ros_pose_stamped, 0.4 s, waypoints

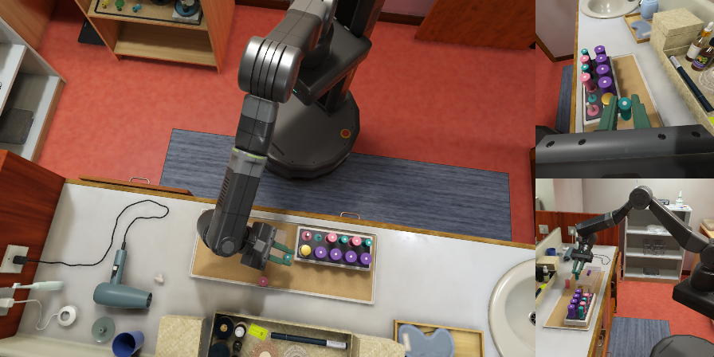R 553 433 144, -40 71 -58, 87 49 1, 19. Camera 621 437 1073, -18 -20 -96, -74 67 0
pose: {position: {x: 0.5526, y: 0.4334, z: 0.1444}, orientation: {x: -0.446, y: -0.768, z: -0.234, w: 0.397}}
gripper: {position: 0.0194}

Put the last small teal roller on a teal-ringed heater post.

pose: {position: {x: 0.4512, y: 0.4506, z: 0.1384}, orientation: {x: -0.399, y: -0.791, z: -0.210, w: 0.413}}
gripper: {position: 0.0154}
